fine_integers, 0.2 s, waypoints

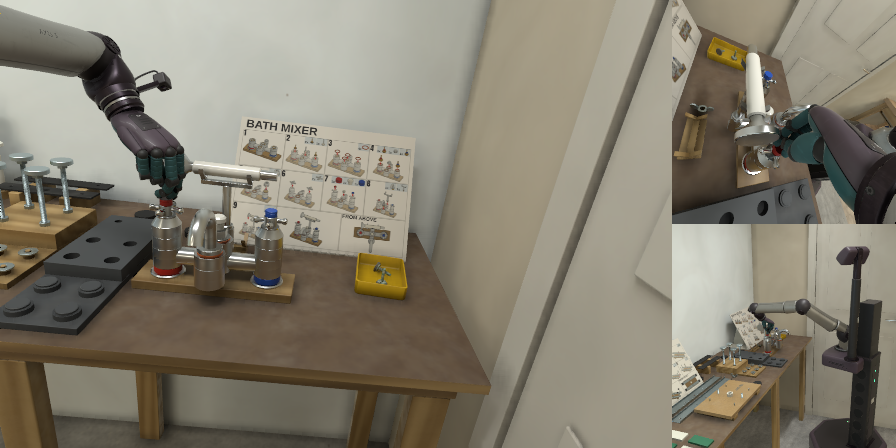R 590 162 170, 6 -6 -100, -22 -98 4, 0, tips 15 57 119, 24 51 125, 5 40 119, -10 42 56, -22 42 51. Base. Camera 35 -284 407, 90 23 -36, 29 -95 12
58995,16217,16979,30709,-3332,968,0,1509,5655,11946,2374,5128,12472,510,4007,11908,-1025,4160,5637,-2183,4155,5129,0,0,0

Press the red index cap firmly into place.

58875,16290,16882,30755,-3339,763,0,1609,4455,12046,2374,5628,12372,610,5607,12308,-1025,4060,6237,-2083,3955,5430,7,-5,0
